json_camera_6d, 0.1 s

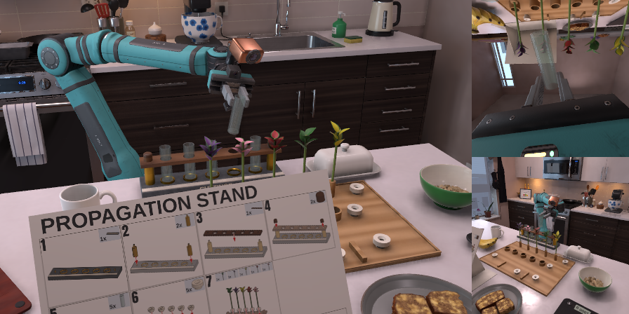R 6 -135 1132, 20 56 -81, 96 7 28, 27. Camera 582, -1 -91 -42
{"arm": {"position": [0.006, -0.135, 1.132], "rotation": [-0.210, 0.828, 0.520, 0.958, 0.067, 0.280], "gripper": 0.027}}

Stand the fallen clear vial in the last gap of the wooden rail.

{"arm": {"position": [-0.006, -0.120, 1.168], "rotation": [-0.037, 0.872, 0.488, 0.982, -0.058, 0.178], "gripper": 0.024}}
